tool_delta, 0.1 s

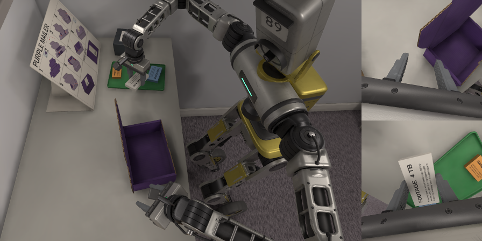R -122 809 725, 0 100 0, -86 0 50, 52. L -38 739 210, -60 69 41, 56 0 83, 52. Base. Camera 892, 7 84 54, 100 -8 0

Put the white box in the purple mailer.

R533469490500500519498 B500500500
